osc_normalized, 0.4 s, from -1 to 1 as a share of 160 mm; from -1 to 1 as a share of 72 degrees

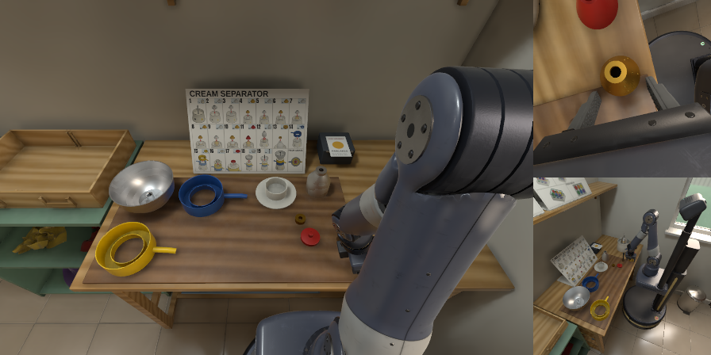R 294 -98 30, -1 -32 -95, -100 0 1, 74. Base. Head 0 48. Camera 19 154 680, 67 0 -74, 0 -100 0

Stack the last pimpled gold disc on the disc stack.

[-0.005, -0.142, -0.022, 0.006, 0.001, 0.000, -0.34, 0.000, 0.000, 0.000, 0.000, 0.000]
